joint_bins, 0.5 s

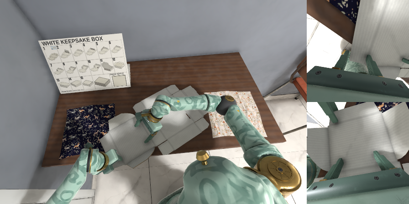R joints 91 23 -75 99 -114 79 -48, 527 42 18, -5 58 -81, 100 9 0, 89. L joints 76 58 -55 128 -134 115 30, 458 215 16, 3 -20 -98, 8 -98 20, 51. Torso joints 140. Base. Camera 270 90 764, 45 -21 -87, -46 -89 -2

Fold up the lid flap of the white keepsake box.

128 128 128 128 128 128 128 207 129 125 127 128 126 129 130 117 128 128 128 128
